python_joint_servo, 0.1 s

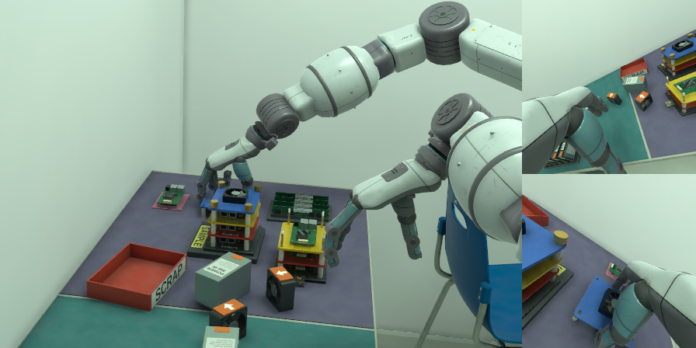R joints -32 118 34 80 82 -29 44, 830 -617 23, 0 0 -100, 96 -27 0, 59, tips 22 3 154, 22 111 155, 9 55 79. L joints 119 29 -83 123 54 -97 90, 641 -50 179, 0 0 -100, -100 0 0, 119, tips 22 14 152, 30 -130 154, 6 -130 154. Torso joints 368. Camera 1000 915 695, -15 -92 -36, -99 15 5
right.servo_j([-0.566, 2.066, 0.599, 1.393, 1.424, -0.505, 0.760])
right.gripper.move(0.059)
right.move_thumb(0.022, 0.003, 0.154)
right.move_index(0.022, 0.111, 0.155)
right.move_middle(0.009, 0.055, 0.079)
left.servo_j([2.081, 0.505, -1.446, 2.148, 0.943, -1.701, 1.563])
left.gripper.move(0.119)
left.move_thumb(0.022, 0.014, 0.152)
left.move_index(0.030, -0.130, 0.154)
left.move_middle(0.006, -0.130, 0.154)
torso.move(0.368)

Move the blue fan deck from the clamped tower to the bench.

right.servo_j([-0.565, 2.066, 0.598, 1.395, 1.420, -0.506, 0.763])
right.gripper.move(0.047)
right.move_thumb(0.022, 0.007, 0.154)
right.move_index(0.022, 0.108, 0.155)
